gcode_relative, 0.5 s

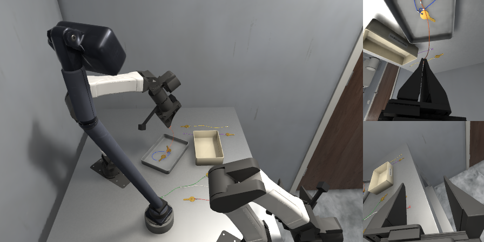R 288 -342 134, 85 43 -30, 36 -90 -24, 75. L 306 184 142, 42 -17 -89, 35 94 -2, 3. Camera -351 -318 810, 66 43 -61, 55 -83 1

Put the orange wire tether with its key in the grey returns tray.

T1 G91 G1 X0.0 Y0.1 Z0.0
T2 G91 G1 X-24.9 Y-15.6 Z-92.2 A0.5 B0.6 C-1.8 S0.0
